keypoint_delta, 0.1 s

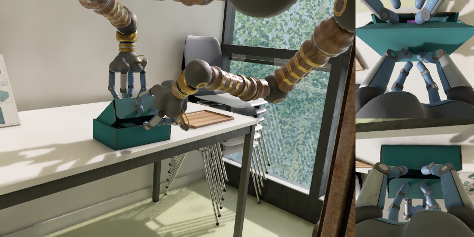R -78 281 1132, -51 62 60, -83 -55 -14, 56, tips 0 -39 179, 38 0 178, 0 37 179, -38 -1 179. L -170 251 1215, 5 100 -7, -8 -6 -99, 22, tips 0 21 179, 22 1 179, 0 -21 179, -22 0 179. Base. Camera 1128, 2 24 97, 100 -6 0

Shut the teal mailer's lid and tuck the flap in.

R501505500509512491499510494t500499499i500500500m498503501r498501501 L503514495497501502498499511t500503502i504501502m500500500r501500500 B500500500
